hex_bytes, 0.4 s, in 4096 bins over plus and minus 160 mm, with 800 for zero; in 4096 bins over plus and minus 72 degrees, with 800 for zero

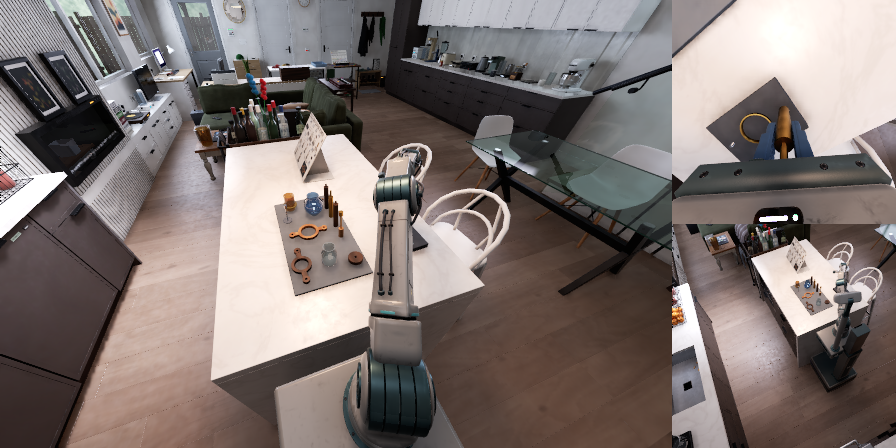R 265 601 765, 0 100 0, 14 0 99, 22. Base. Head -19 42. Camera 713, 0 67 74, 100 0 0

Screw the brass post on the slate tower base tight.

8037FF8047FD7FFB15FFF800800800800800
